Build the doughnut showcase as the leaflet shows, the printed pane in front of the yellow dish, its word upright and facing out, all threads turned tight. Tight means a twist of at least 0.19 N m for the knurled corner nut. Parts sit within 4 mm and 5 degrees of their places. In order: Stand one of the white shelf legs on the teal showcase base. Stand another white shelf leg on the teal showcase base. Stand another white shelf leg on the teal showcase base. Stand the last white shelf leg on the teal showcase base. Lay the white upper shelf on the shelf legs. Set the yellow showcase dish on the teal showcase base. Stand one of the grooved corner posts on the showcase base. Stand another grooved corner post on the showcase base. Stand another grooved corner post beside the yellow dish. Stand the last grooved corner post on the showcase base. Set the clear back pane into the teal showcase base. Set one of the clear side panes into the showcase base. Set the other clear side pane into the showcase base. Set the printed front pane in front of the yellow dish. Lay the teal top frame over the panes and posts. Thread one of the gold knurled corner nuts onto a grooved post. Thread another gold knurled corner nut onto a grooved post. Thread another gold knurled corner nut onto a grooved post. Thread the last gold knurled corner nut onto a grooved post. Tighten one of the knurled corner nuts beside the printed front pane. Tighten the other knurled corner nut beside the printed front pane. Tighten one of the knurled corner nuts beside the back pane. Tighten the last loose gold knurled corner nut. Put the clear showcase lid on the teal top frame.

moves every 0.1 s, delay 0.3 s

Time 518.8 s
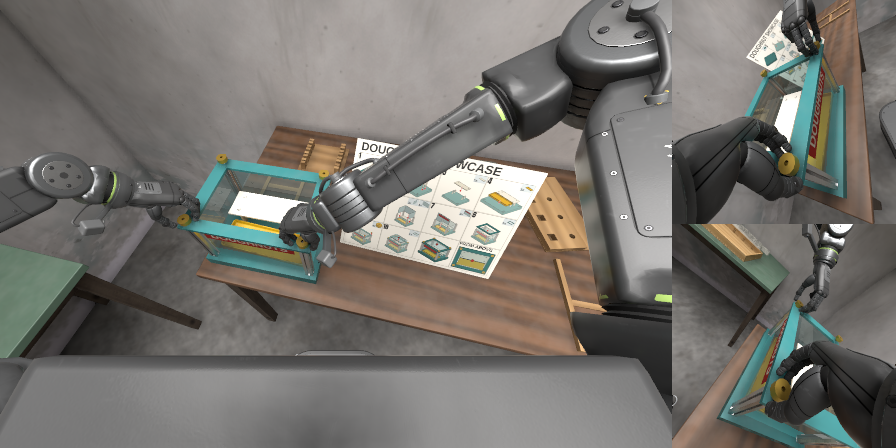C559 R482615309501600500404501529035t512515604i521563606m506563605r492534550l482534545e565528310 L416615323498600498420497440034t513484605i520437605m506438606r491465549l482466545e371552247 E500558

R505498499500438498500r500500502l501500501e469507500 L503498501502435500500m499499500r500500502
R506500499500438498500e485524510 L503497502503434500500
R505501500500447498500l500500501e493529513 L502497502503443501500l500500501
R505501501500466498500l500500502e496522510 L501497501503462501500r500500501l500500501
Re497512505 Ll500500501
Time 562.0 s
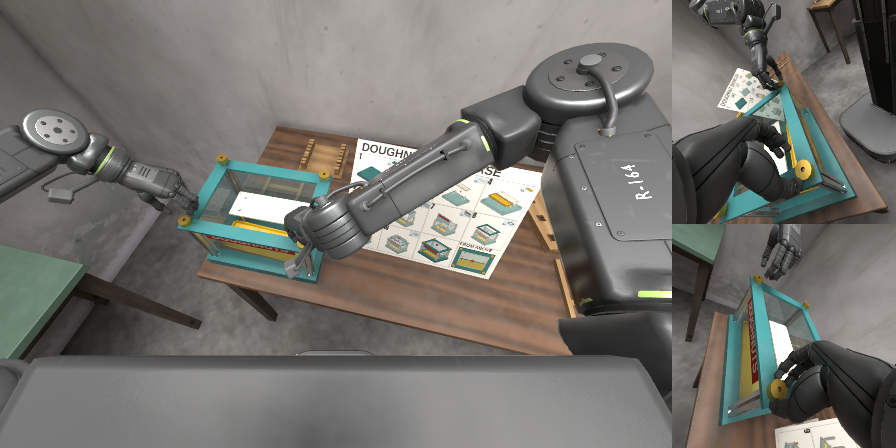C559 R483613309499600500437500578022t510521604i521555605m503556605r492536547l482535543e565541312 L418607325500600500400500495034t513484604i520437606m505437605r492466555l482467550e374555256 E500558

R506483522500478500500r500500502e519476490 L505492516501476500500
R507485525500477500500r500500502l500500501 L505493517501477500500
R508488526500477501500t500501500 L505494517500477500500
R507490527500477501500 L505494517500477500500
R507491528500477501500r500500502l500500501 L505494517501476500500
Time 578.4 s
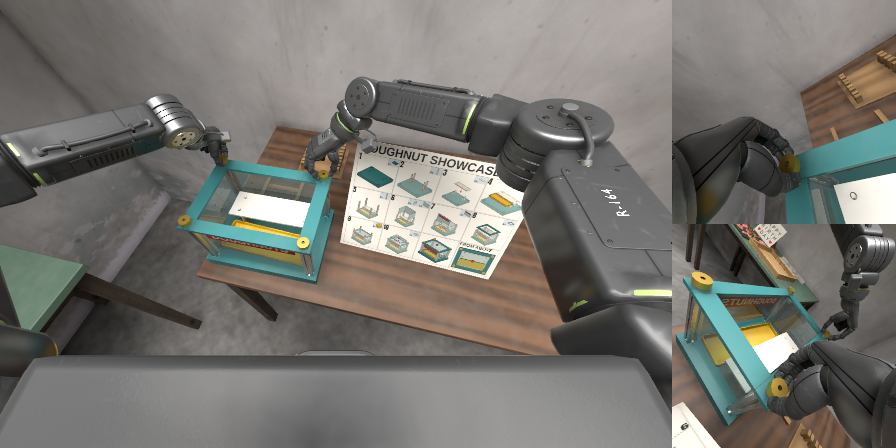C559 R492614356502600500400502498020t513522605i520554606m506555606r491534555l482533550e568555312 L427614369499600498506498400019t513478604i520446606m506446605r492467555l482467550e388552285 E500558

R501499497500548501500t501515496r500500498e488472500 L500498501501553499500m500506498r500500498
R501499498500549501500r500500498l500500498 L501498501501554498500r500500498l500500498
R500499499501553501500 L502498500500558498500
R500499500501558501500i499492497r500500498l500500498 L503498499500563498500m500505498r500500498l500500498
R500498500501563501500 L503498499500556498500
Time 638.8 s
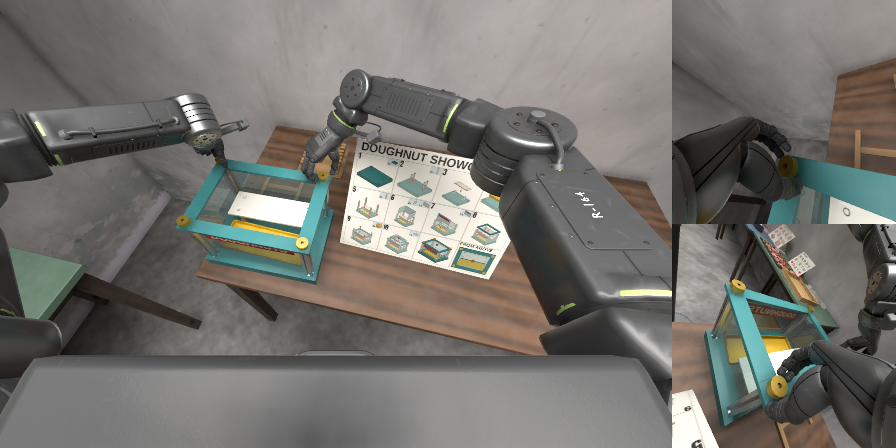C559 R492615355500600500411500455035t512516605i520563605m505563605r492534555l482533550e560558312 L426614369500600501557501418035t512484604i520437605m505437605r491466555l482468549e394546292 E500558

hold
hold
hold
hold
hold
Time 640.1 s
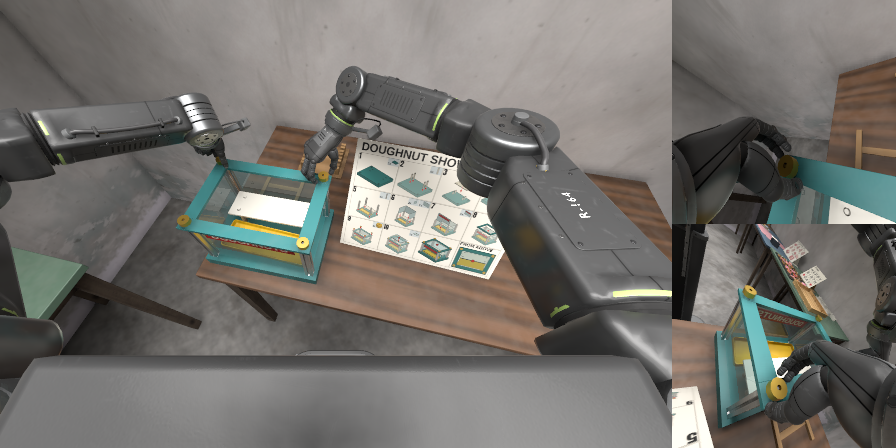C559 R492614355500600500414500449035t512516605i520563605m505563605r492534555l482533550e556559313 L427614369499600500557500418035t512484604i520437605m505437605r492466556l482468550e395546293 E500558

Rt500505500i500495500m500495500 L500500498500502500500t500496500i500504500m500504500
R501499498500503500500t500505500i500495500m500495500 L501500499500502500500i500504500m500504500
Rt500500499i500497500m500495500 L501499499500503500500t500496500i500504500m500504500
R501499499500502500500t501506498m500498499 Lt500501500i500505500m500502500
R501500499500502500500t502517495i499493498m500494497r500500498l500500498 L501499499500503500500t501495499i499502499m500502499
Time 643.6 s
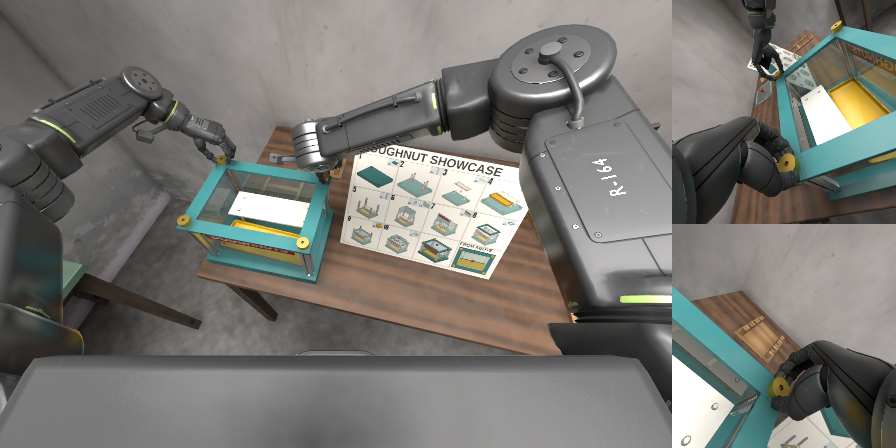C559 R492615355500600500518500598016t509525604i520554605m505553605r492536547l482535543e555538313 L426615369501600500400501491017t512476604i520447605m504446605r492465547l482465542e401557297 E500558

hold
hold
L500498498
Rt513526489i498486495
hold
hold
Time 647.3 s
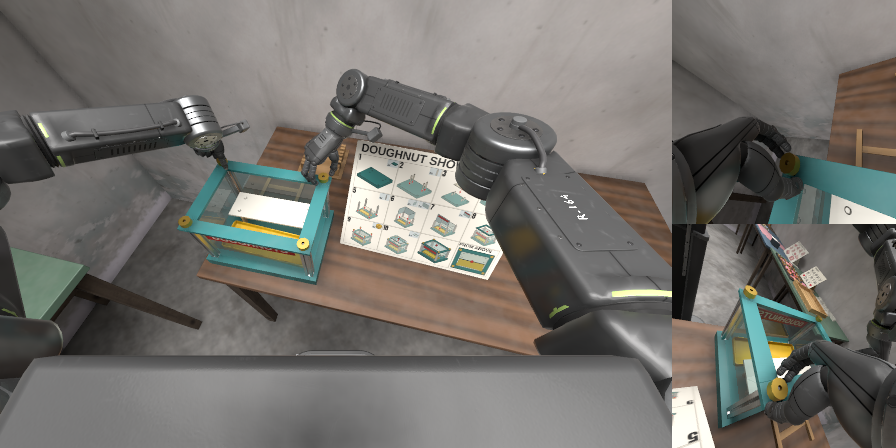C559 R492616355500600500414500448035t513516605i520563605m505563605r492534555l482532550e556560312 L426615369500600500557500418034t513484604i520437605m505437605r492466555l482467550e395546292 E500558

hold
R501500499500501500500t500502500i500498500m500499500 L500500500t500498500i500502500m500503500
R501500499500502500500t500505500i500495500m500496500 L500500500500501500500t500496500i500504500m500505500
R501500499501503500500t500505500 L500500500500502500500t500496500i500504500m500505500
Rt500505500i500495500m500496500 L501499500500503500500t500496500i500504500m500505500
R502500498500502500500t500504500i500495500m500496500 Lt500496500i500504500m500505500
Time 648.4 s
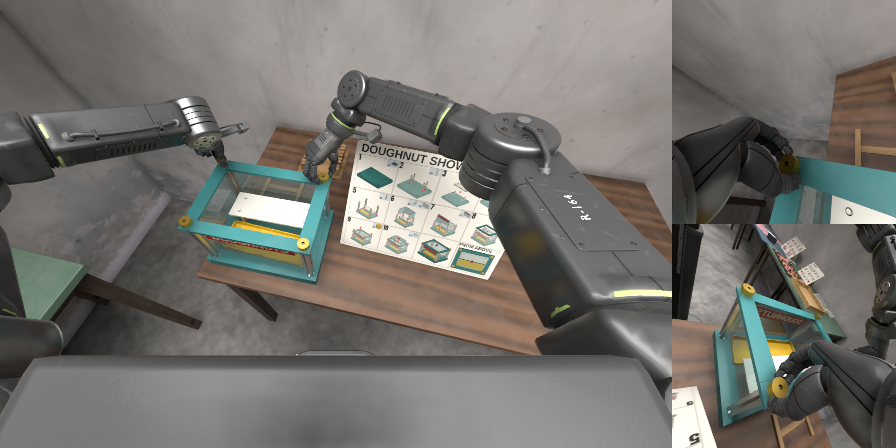C559 R492616355500600500413500452022t512522605i520555605m505557605r492534555l482532550e557560312 L426616370500600500555500416022t513479605i520444605m505445606r492466555l482467550e395547292 E500558

R501500499500503500500t501503499i500498499m500499499 L501499498500502500500t500494499i500502499m500503499
R501500499500504500500t501511498i500494499m500496498r500500499l500500499 L501499498500504500500t501483496i499505498m500508498r500500498l500500499
R502499499500510500500t502515496i500493498m500495497r500500497l500500498 L501499498500511500500t502473491i498510496m499512495l501500498
R502499498500518500500t502516496i499492498m500493497l501500498 L501499499500518500500t503473490i498512495m499512495r500500497
R501499498500524501500t502518494i498491497m500492496l501500498 L501498499500524500500t502482495i498509497m500508497l501500498e491498490
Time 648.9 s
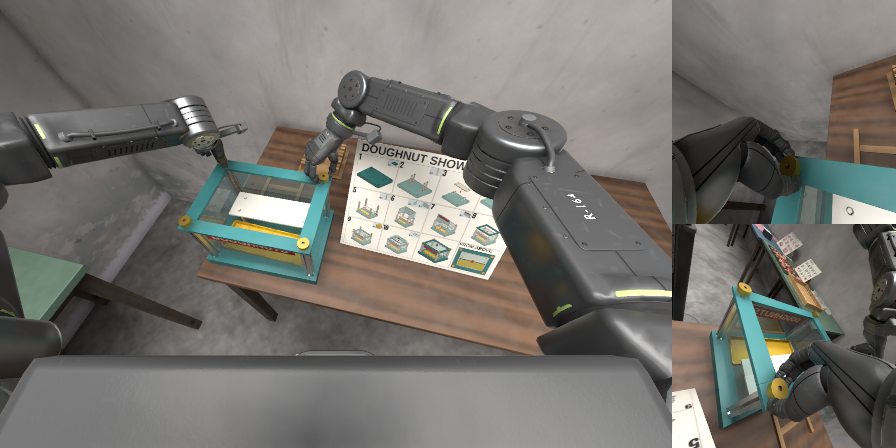C559 R492615355500600500411500455021t512520605i519555605m505553606r492534555l482532550e558559312 L426615370500600500552500415021t513481605i520448606m505447605r492466555l482467550e394547292 E500558

R501499498500527501500t504520494i498490497m500490496r500500498l501500498e523492498 L501498499500526500500i498510497m500508497r500500498l500500498
R501499498500527501500r500500498l500500498 L501498498501527500500t501479493i498512496m500509496r500500498l500500498
R501498499500528500500t507518494i499492497m499491496r500500498l500500498 L501499499501529500500t500476491i498513495m500510495r500500498l500500498
R501499499500533500500r500500498l500500498 L500499498500533499500t500475491i498514495m500511495r500500498
R501499499501538500500t508520494i498491497m499490496r500500498e515473498 L500499498499539499500r499500498l500500498
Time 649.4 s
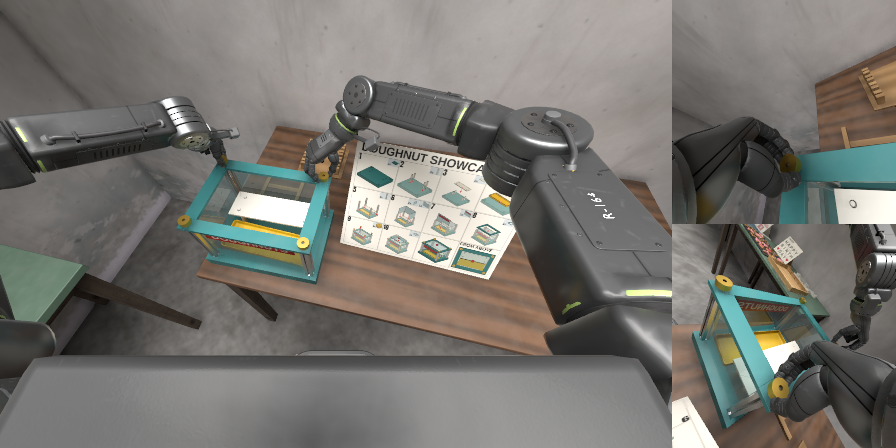C559 R492615355500600500403500477017t509523604i520553605m505553605r492534552l483533547e566557312 L426615370500600499530500405017t514478604i520447605m505449605r492466552l483467547e391546288 E500558

R501499498501542500500t508519494m500491496r500500498l500501499 L500499498500543500500r499500498l500499498
R501499498501544501500r500501498l500501499 L500499499500544500500
R501499498500544501500e488454499 L500499499501545500500
R501499497499543501500t509520494m499490496l500501499 L500499499501543499500t500476491r500499499l500499499
R501498498499535501500t510523492i498489496m499488495r499501499 L500499499501536499500
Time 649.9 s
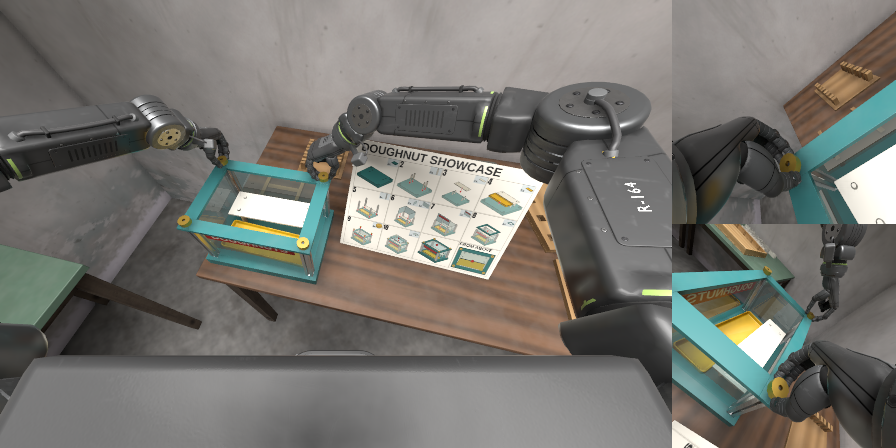C559 R492615355501600501403501524017t510523604i520553605m505553605r492534549l482533544e572548311 L426615369500600499482499402017t514477604i520447605m505449605r492466549l482467544e387546284 E500558

R500499498500527501500t511525491i498488496m499486494 L500499499500527499500
R501499499501520501500t508525490m500484493l500501499 L501499498500520499500
R501499499501517501500r500501499 L501498498500517499500
R501499499500516500500 L501498498500516499500t498477491i498515494r500499499
R500498499500516500500 L501499498500515500500
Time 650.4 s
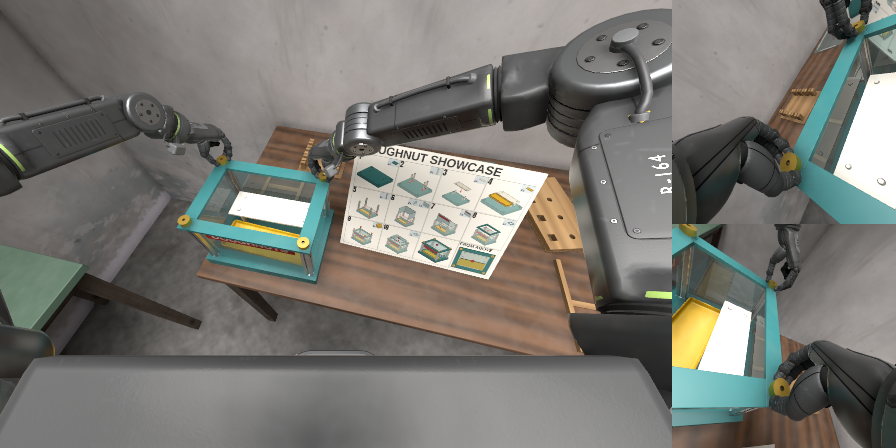C559 R492615355501600500429501570017t511524604i521552605m505554606r491535548l482534543e569535311 L426615370499600500433500426016t514477604i520446606m505449605r491466548l482465543e388551285 E500558

R500498499500515500500 L501499498500515500500
R501499498500498500500 L501499498500498500500
Rt511525490i496489496
hold
hold
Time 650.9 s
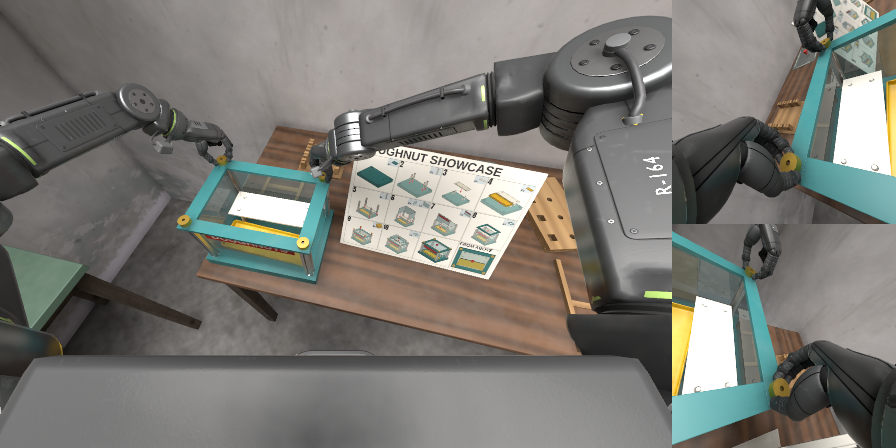C559 R492615355500600500446500584016t510524604i521551605m507554606r492536547l482535542e568536311 L426615370500600501418501443016t514477604i520446605m505449605r492465547l482465543e390554287 E500558

hold
R501499499500499501500t508518494i498491497m498488495 L500498499500508500500
R501498499500497501500t502506499i499498499m499496499 L500498499500517500500
R501498500500496500500t500499500i500501500m501500500 L501499499500524500500
R501498500500496500500t500499500i500502500m501502500 L501499498500527500500
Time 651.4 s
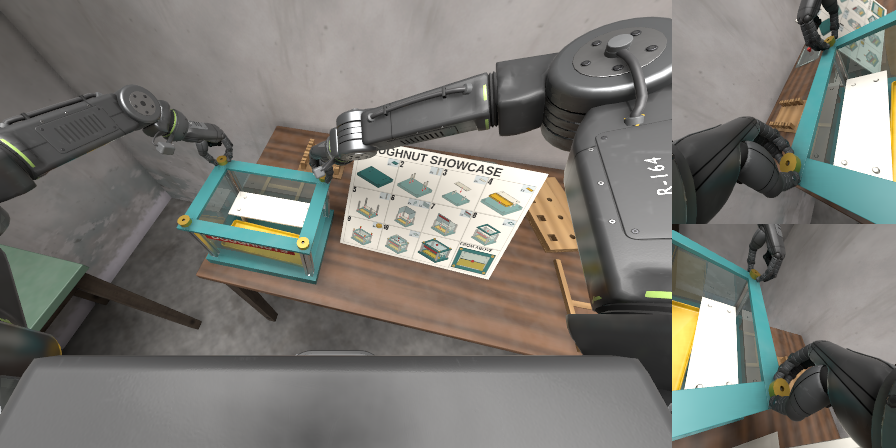C559 R492615355500600500441500581017t511524604i520552605m506555606r492536547l482535542e568536311 L426615370501600501421501438016t513477604i520446605m505449605r492465547l482465543e389554286 E500558

Rt500498500i500502500m501502500 L501499498500528500500
Rt500498500i500502500m500502500 L501498498500528500500
Rt501495500i500506500m500506500r500500501l500500501 L501498498500525500500
Rt501494500i499507500m500506499r500499504l501498502 L500498498500522501500
Rt501496500m499505499r500499503l500499504 Lt499478492i498516494m500511494r500499500
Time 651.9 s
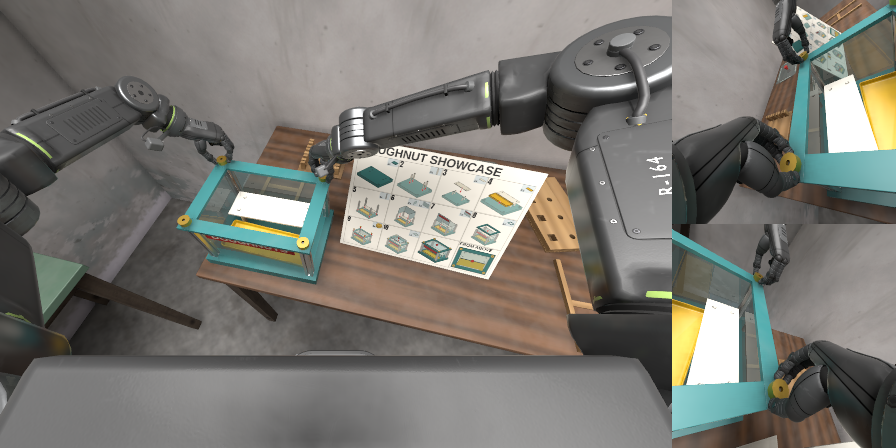C559 R492615355500600500438500578022t511521604i521554605m506556606r492536547l482535542e569536311 L426615370501600501408501460016t513476604i520446605m505449605r492465547l482465543e394557291 E500558

Rr500498505l500498505 L500498498500508501500
Rt501500500r500500503l500499504 Le507497505
Ri500501500r500501503l501499503
Rr500500502
Rm500499500l500500501
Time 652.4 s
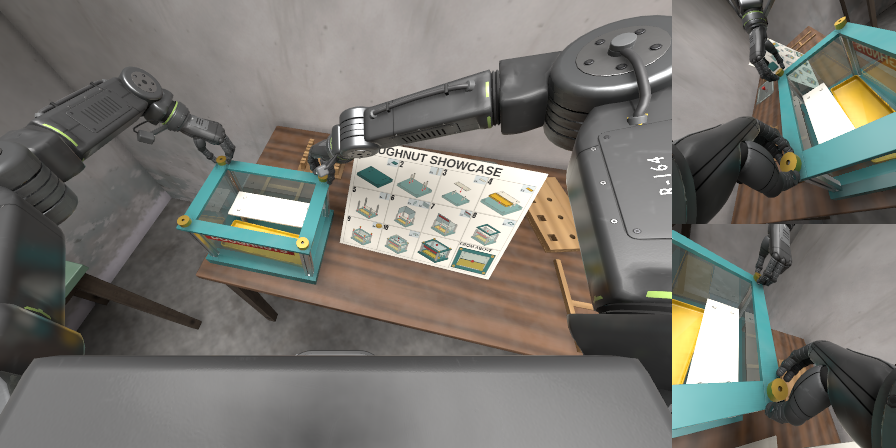C559 R492615355500600500437500578034t512516604i520562605m506563605r492535551l482534546e568536310 L426615370500600501401501489016t514476604i521446605m505449605r492464547l482465543e401559296 E500558

Rl500500501
Rr500500501
Rr500500501
R500500497
Rr500499501
hold
R500499498
hold
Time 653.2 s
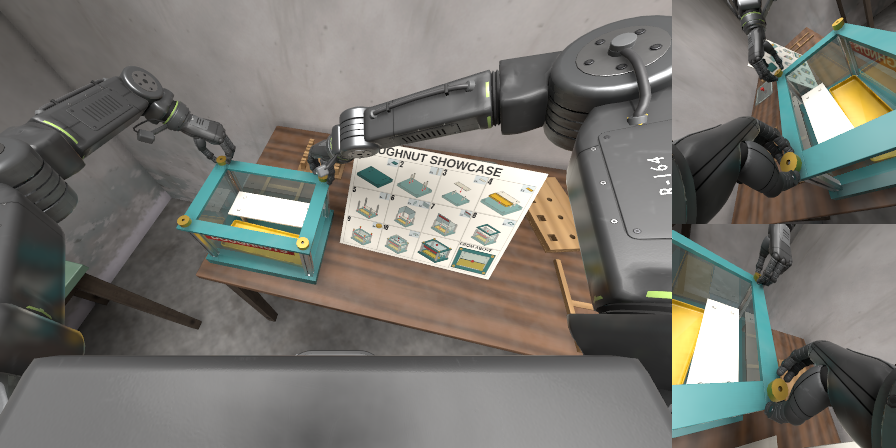C559 R492615355500600500437500578034t512516604i520563605m505563605r492534555l482532550e569536310 L426615370500600501400500491016t514476604i521446605m505449605r492464547l482465543e401558297 E500558

hold
L499499496499498500500t498489497i498508498m500506498
L499499495498494500500t501500500i500501500m500501500
L498499496498477501500t500501500i500499500m500499500
L498500496499458501500t500502500i500499500m500499500
L499500496500444501500t500502500i500498500m500499499e463484467
L500499496501441499500t500503500i500498500m500499499
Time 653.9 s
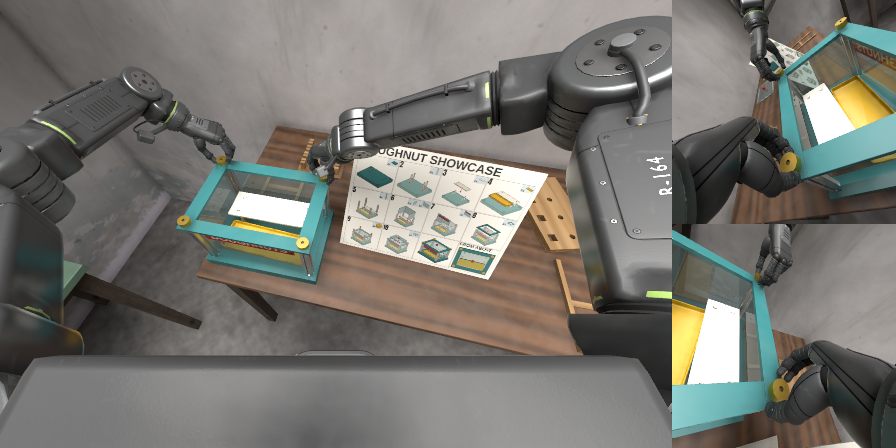C559 R492615355500600500437500578034t512516604i520563605m505562605r492533556l482532550e568536310 L426615369500600500401500487019t514477604i521444606m505448605r492464547l482465543e400558296 E500558

L501499497501456498500t500504500i500495499m500495499r500502502l500500502
L502499498501475497500i499496499m500495499r500503503l500501503
Lt499502500i498497499m500495499r500502505l500502505
Li499500500m500498500l500501503
L502499498500499500500l500500503
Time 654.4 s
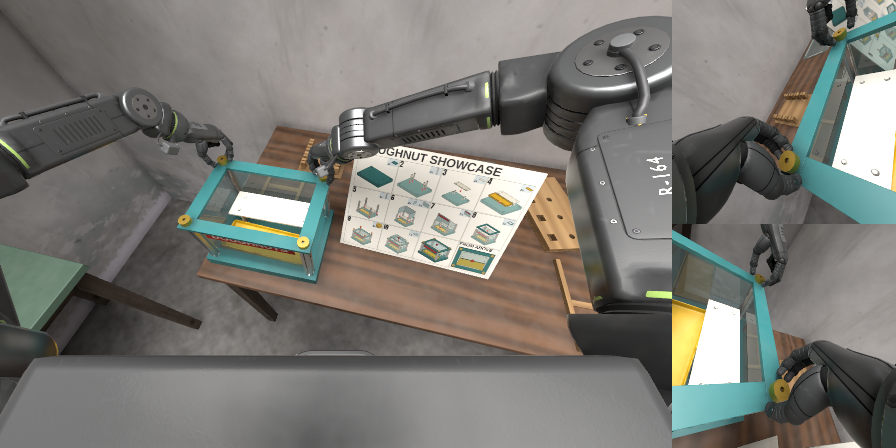C559 R492615355500600500437500578034t512516604i520563605m505562605r492533556l482532550e569536311 L425615370499600499428499431027t513480604i521440606m505442605r492464547l482465543e389552286 E500558

Lm500501500r500500502l500500502
Lm500501500
Lr500500502
R501500499t500505500i500495500m500495500 Lt500496500i500504500m500504500r500500502l501500501
R502500500 L503499499
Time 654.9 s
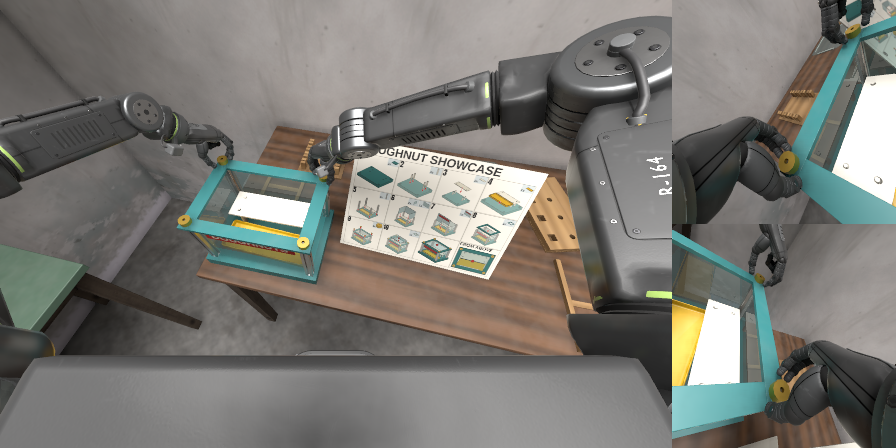C559 R492615355500600500437500578034t512516604i520563605m505562605r492533556l482532550e569536311 L426615369501600499434500424031t513482604i520439605m505438605r492466553l481467549e388551285 E500558

R502501500501500500500t500505500i500495500m500495500 L503499499501501501500i500504500m500504500
Rt500504500i500495500m500495500 Lt500497500i500505500m500504500
R502500499t500504500i500495500m500495500 Lt500497500m500504500
Rt500499500i500495500m500495500 L501499498500500500500i500501500m500502500
Ri500495500m500499500 Lt500497499i499503499
Rt501511498i499495499m500495498r500500499 Lt501486496i499508498m500507497r500499498l500500499
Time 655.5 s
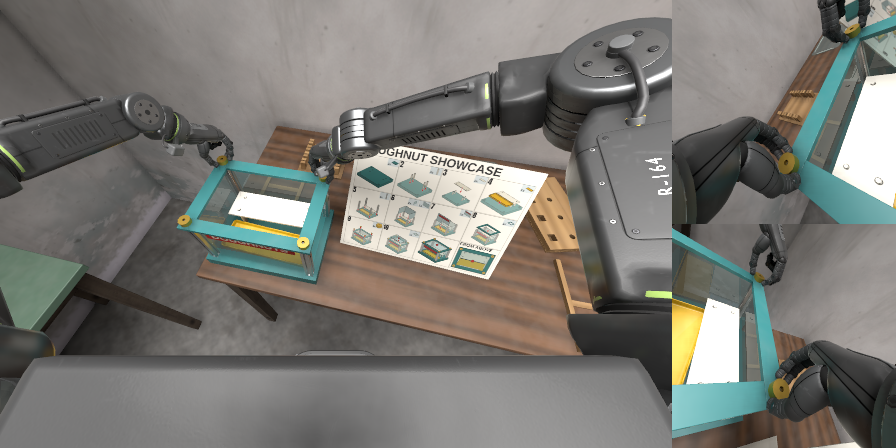C559 R492615355500600500437500578024t513521605i520557605m505557605r492533556l482532550e569536311 L426615369500600500434500425023t513478604i520443605m505443605r492466555l482467550e388551285 E500558

Rt502523493i498490496m499490495r500500497l500500498 Lt502476491i498514496m500512495r500500497l500500498
Rt502523492i498490496m499490495l501500498 Lt503474489i498515495m499514494
Rt502520493 Lt503474489i498516494r500500498l501500498
Rt502521493i498488496m500490496r500500498l501501498 Li498516495r500500498l501500498
R501499499500503500500r500500498 L501499499500503500500r500500498
R501499499500508500500r500500498l500500498e495499501 L502499499500508500500m501513494r500500498l500500498
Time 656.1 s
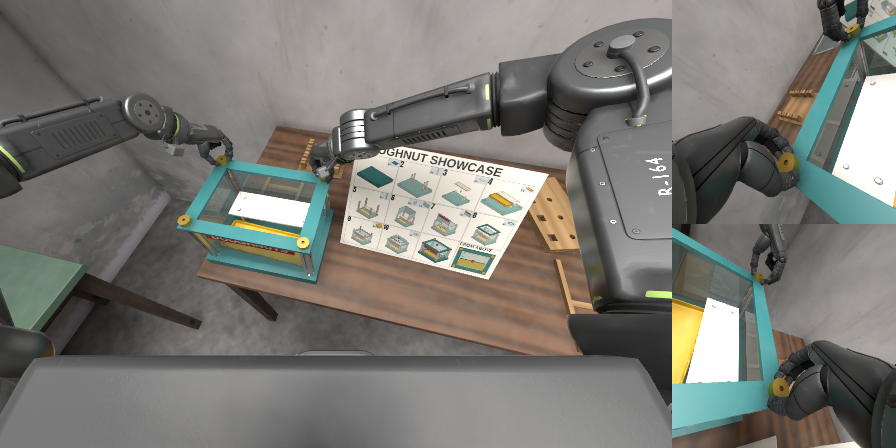C559 R492615355500600501437499578018t513523604i520554605m505553605r492533553l482532548e569536311 L426615369500600500434500425017t513475604i520445605m505445605r492466553l482467548e388551284 E500558

R501499498500513500500 L502499499500513500500
R500499498500516500500r500500498l500500498 L501499499500516500500r500500498l500500498
R500499498500517500500 L502499499500517500500
R500499498500518500500 L502499498500517500500
R501499498500518500500t505523492m500489496r500501498l500501499 L502499498500517500500
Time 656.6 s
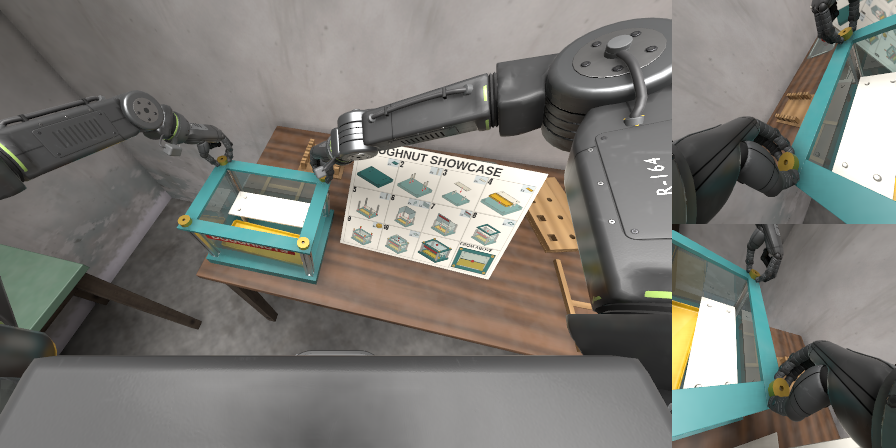C559 R492615355500600500443500582017t512523604i520553605m505553605r492533551l482533546e568536311 L426615369500600500429500429016t513475604i521446605m505446604r492466550l482467545e388552285 E500558

R501499499500518500500t507525491i499488496m500488495l500501499 L502499498500517501500t499474489m499512495r500499499l500499499
R501499499500518500500t509527489i498487495m499487494 L502499498500517501500
R501499499501518500500t510529488i498486495m499485493r500501499l500501499 L502499498500517500500
R501499498501518500500e492509502 L502499498500518500500
R501499499501518500500t512529488 L502499498500518500500t496475489i497515494r499499499l500499499
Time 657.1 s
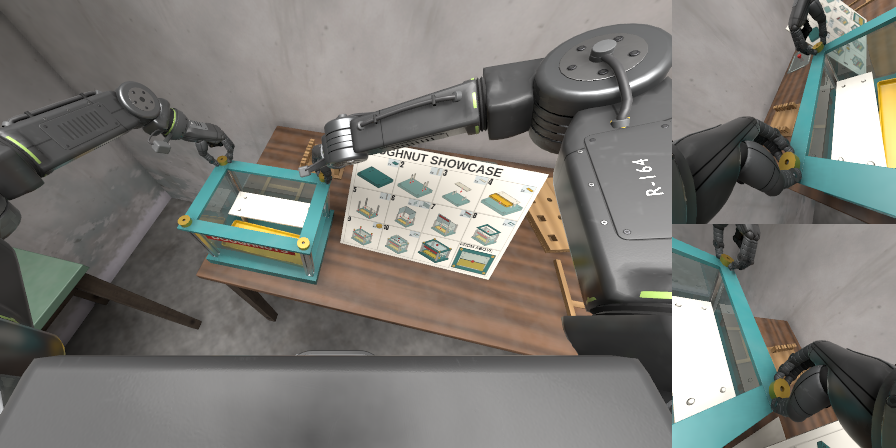C559 R492615355500600500465500593017t508523604i520552605m505553605r492534548l482534544e566538311 L426615369500600500415500448016t516475604i521446605m505446604r492466549l482467544e391555288 E500558

R500499499500518500500t513529488r499501499 L502499498500518500500
R500499499500518500500 L501499498500517500500
R500499498500516500500t515529488 L501498498500515500500t494474489r500499500
R500499498500512500500 L501499499500512500500
R500499498500509500500t516529488 L501498499500509501500
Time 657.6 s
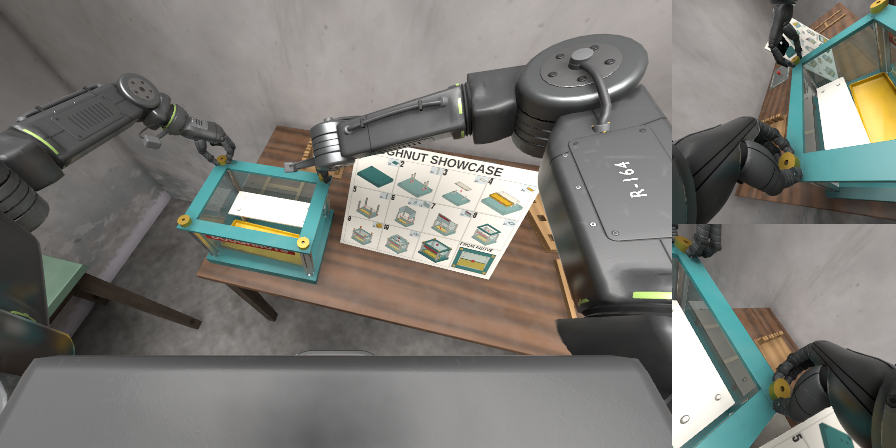C559 R492615355500600501489499599015t506524604i521551605m506553605r492535547l482535543e562540312 L426615369500600500405500470015t518475604i521446605m503447604r491465547l482465543e396557292 E500558

R500499498500507500500t517529487 L501498499501507501500t493475489
R500499498500506500500 L501498499501506501500
R500499498500506500500t518530487i496487494m499484492e494497500 L501499498500506500500t492475489
R500499498500505500500 L501499499500505500500
Lt491474489
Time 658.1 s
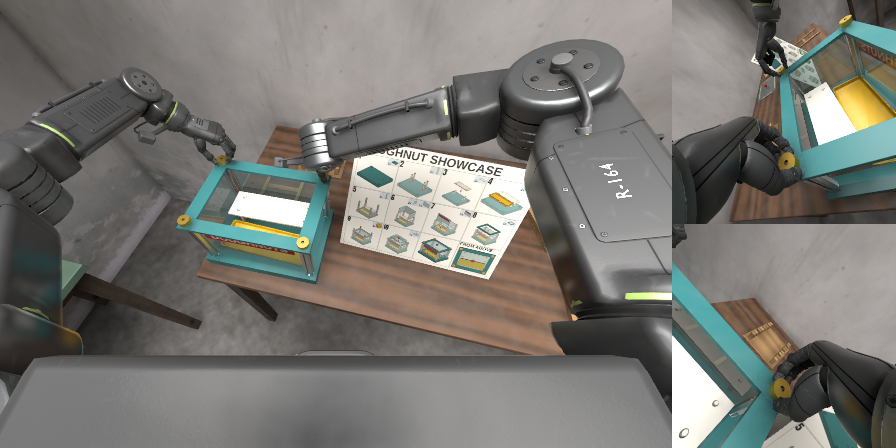C559 R492615355500600501506499600015t506524604i521551605m506554605r491536547l482535543e559541313 L426615369500600500401500486015t518475604i520446605m503447604r492464547l482465542e400558296 E500558

Rt518530486i497486494
hold
Lt490474488m502511495
hold
Rt513523491i497488496m498487494 Lt496480493i498510497m501508497
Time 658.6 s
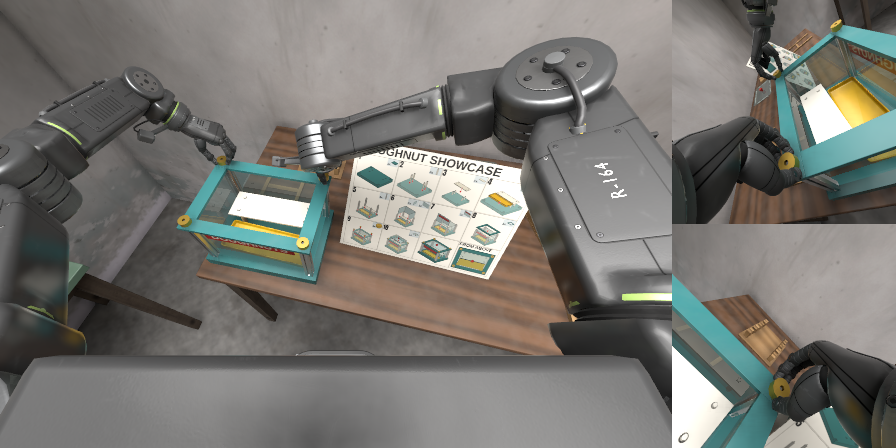C559 R492615355500600501511499599016t508524604i521552605m507554605r491536547l482535543e557541313 L426615369500600500400500491016t517475604i520446605m503447604r492464547l482465542e402559297 E500558

R500499499500499500500t505508499i499496499m499495499 L501498498500499500500t497493498i499503499m499504499
R500499499500494500500t500499500i500501500m500501500 L501498498500495500500t501500500i500499500m498501500
R500499499499476500500t500499500i500501500m500501500 L501499498500480500500t500501500i500499500m499500500e483494488
R501499498499456500500t501498500i500502500m500502500 L501499498500465500500t500501500i500498500m499499500
R501499498499441500500t502498500i500502500m500502500e536493494 L501499498500453500500t499502500i500498500m499498500
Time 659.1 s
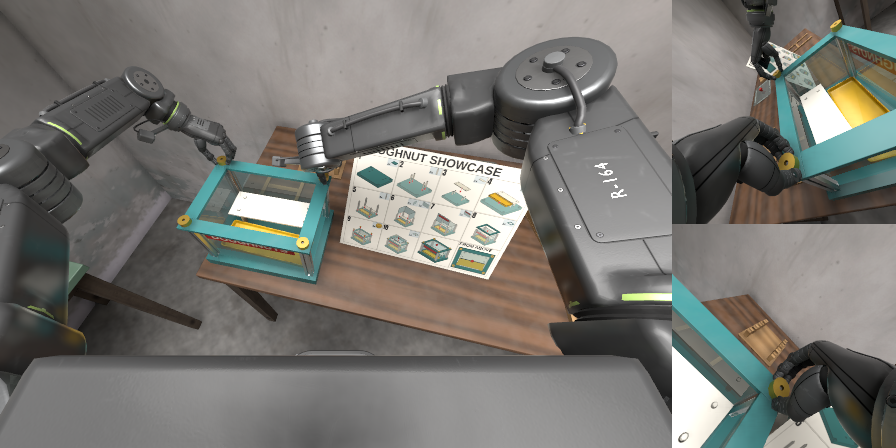C559 R492615355500600501511499599017t508524604i521552605m507554605r491536547l482535543e557541313 L426615369500600500400500491017t516476604i520446605m505446605r492464547l482465542e402559298 E500558

R502499498500438500500t502495500i500506500m500505500r500499501l500500501 L501499497501448500500t499505500i500495500m500495500r500501501l500501501
R502498498501454501500t503495500i499507500m499506499r500498503 L501499498501446500500t498505500i500494500m501493500r500501504l501502502e476480476
R502498500501474502500t503497500m499506499r500499505l500498504 L502499498501449499500t497504500i499495500m502496500r500501503l500501503
Rt503499500m498502499l500499503 L502498498502464498500r500501506l500501503
Ri499500500m499499500r500500502l501499505 L503498498502480498500l500501505
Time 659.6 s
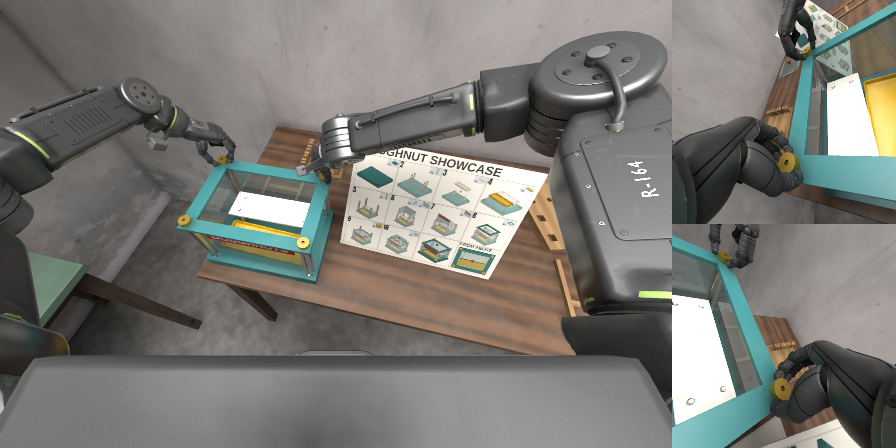C559 R492615355502600499456501590024t508520604i522556605m507558605r491535547l482535543e567539312 L426615369499600499415498448024t516479604i521442605m503443605r492464547l482465543e392555289 E500558

R501500499i499500500r500500502 Lt499500500i500501500
Rt501501500l501499502 Lr500500502
Rr500500502l500500501 L501499499
Rr500500502l500500501 Ll500500501
Rl500500501
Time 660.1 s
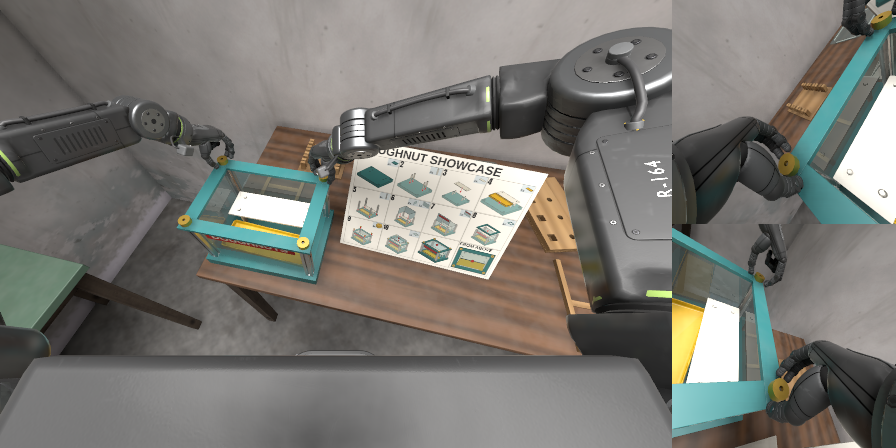C559 R492615355500600500437500578032t512517604i520561605m506562605r491534552l482533548e570538311 L426615369500600500448500415032t514483604i520438605m505439605r492466554l482468548e387549284 E500558

hold
R502499499r500500501
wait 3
R501500499t500502500i500498500m500498500 Lt499498500i500502500m500502500
Rt500504500i500495500m500496500 Lt499495500i500504500m500505500
Rm500496500 Li500504500
Rt500503500i500495500m500496500 Lt500496500i500504500m500505500
Rt500503500i500495500m500496500 Lt500496500i500504500m500505500
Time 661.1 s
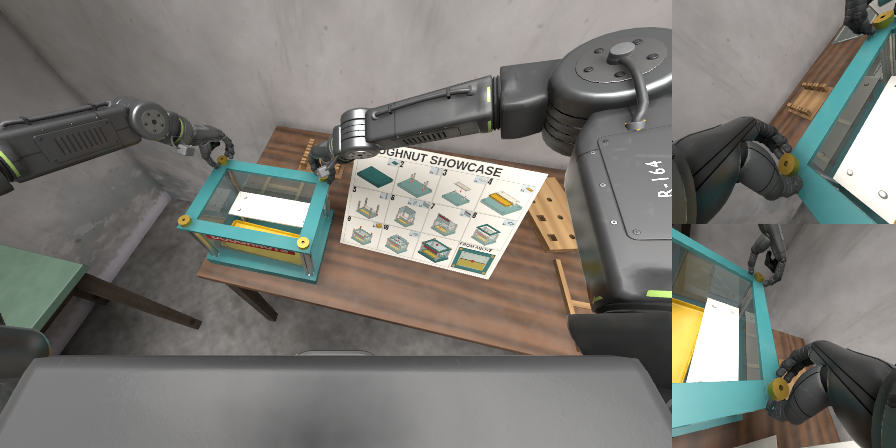C559 R492615355500600500437500578029t512519604i520560605m506560605r491534555l482533550e570538311 L426615369500600500448500415029t513482604i520440605m505440605r492466555l482468550e387549284 E500558

Rt500498500i500495500m500496500 Lt500501500i500504500m500505500
Ri500499500m500496500 Li500505500m500499500
Rt501505499i500497499m500498499 Lt501495499i500502500m500503499
Rt502517496i499492497m499494497r500500498l500500498 Lt502482495i499506498m500508497r500500498l501499498
Rt503526491i498487495m499489495l501500498 Lt502477493i498509496m500511495
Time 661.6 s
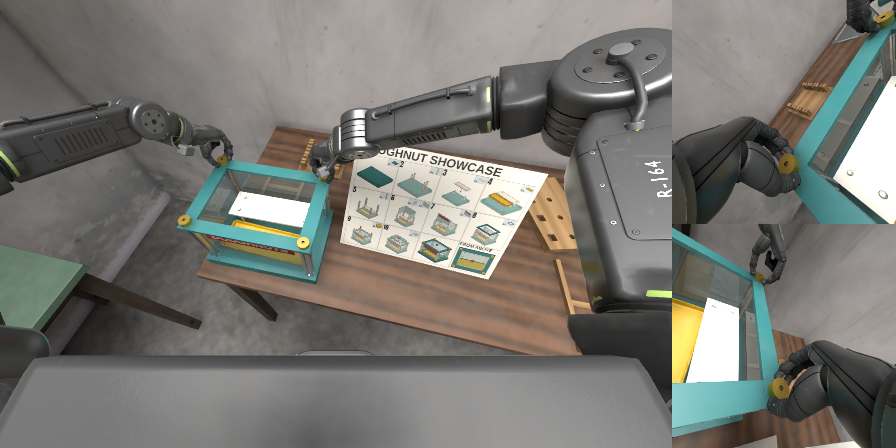C559 R492615355500600500437500578022t512520604i520554606m506555605r491534555l482533550e570538311 L426615369500600500448500415021t512479605i520445605m505445606r492466555l482468550e387549284 E500558

Rt502520494i498490497m499491496r500500497 L501499498t502479493i498510496r500500497
Ri498489497m500490496l501501498 L501499499499501500500m499512495l501500498
R502499499500505500500t501519494r500500498l501500498 L501499499499506500500r500500498
R502499499500510500500t501520493i498489496r500500498l500500498 L501499499500511500500r500500498l500500498
R501499499500514500500t501521493r500500498l500500498e495501501 L501499498500514500500t501479493i499511497r500500498l500500498
R501499499501516500500t502522492i498488495m499489495r500500498l500500498 L501499499501515500500t501476491i499512496m500513494r500500498
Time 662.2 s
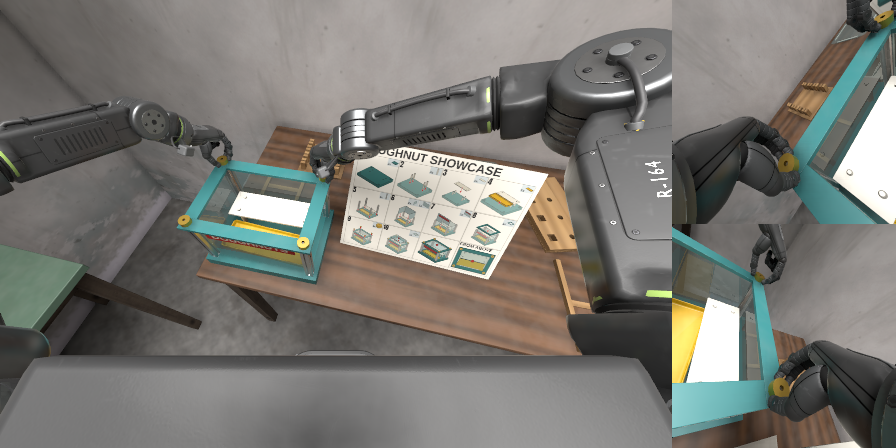C559 R492615355500600500437500578018t513523604i520553605m505554605r491534553l482533548e570538311 L426615369500600500448500415018t513476604i520446605m505446605r492466553l483467548e387549284 E500558

R502499499501516500500t503525490i498487495m499487494r500500498 L501499498500516500500t499479493i499511497m500511496r500500498l500500498
R502499499500517500500t505527489i498487495r500501498l500501498 L501499499500516500500t498481494i498510497r500500498
R502499499500517500500m499486494r500501498 L501499499500517500500t497478492i498512496m500512495r500499498
R502499499500517500500t507527489 L502499499500516500500t497476490i497514495m500513494l500499499
R502499499500516500500i497487495r500501499l500501499 L501499498500516500500t497473488i498516494m500514493
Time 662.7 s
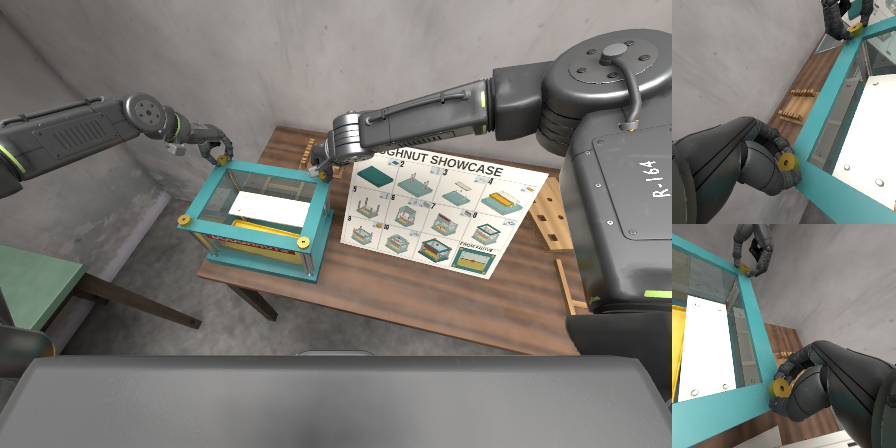C559 R492615355500600501451500587017t510523604i520552605m506554605r492534550l482533545e569539311 L426615369500600500434500425017t516476604i521446605m505446605r492466550l482467545e388551285 E500558

R502499500500516500500e488500502 L501499498500516501500t495473488r499499499e509503509
R502499499500517500500t510526489m499485493 L501499498500517501500m500513494l500499499
R502499499500516500500 L502498498500516500500t493474489
R502499499500514500500 L502499498500513500500
R502499499500510500500t513526489r500501499 L502499498500510500500t492474488r500499500
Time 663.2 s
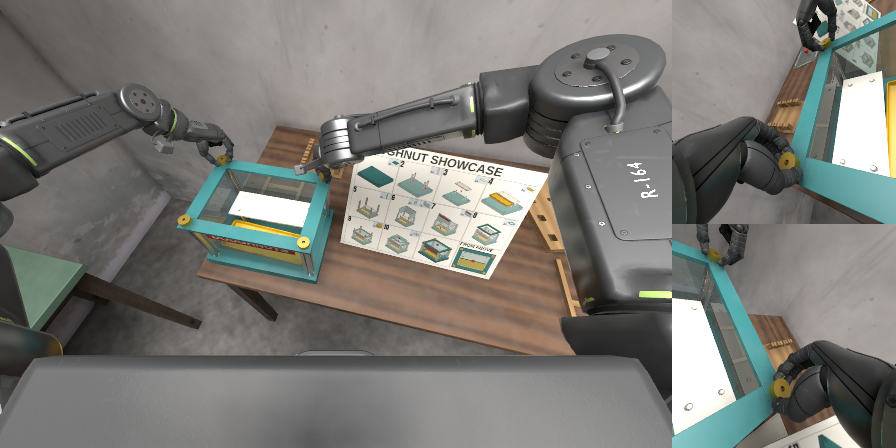C559 R492615355500600500470500595016t508524603i521551605m506555605r492535548l482535543e566540312 L426615369500600500420500440016t518475604i520445605m505447605r492465548l482466543e391554287 E500558

R502499499500508499500 L502499498500508500500
R503499499500507499500 L502498498500507500500t491474488
R502499499500506500500t514527489m498484493 L501498498500506500500
R502499499500506500500 L501499499500506501500t490474488i497515494
R503499499500506500500 L501499498500506501500
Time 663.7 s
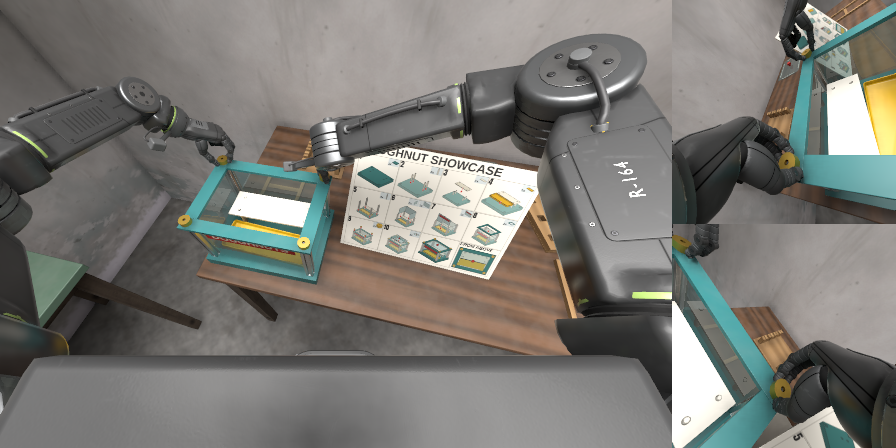C559 R492615355500600500489500599016t507524603i520551605m506555605r492536547l482535543e562540312 L427615369500600500410500457016t519475604i521446605m505448605r491464547l482465543e393555290 E500558

R503499500500506500500t515527488i497487495m501485493 L502499499500506501500t489474488
R502499500500506500500 L501498498500506500500
R502499499501506500500 L502498498500507500500
R502499499501507500500 L502498497500506500500t500475490i498517494m500511495
R502499499500506500500 L502498497500506500500
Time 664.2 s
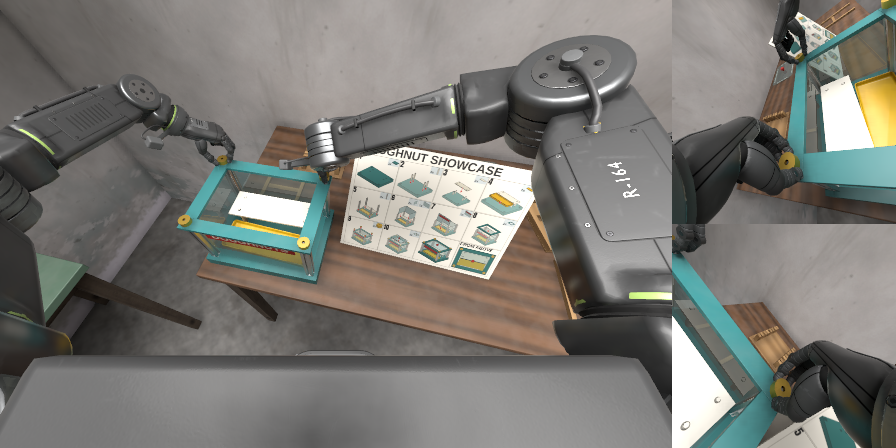C559 R492615355500600500496500600015t509524604i521551605m503553605r492536547l482535543e561540313 L426615370500600500407500463016t515475604i520445605m505448605r491464547l482465543e395556292 E500558

R502499499500505500500
Lt508482493m500510495
Rt515528487 Lt514481492i497513495
Lt512489496i497514495m499510495
Rt514528488i496486494m499486493 L500498496
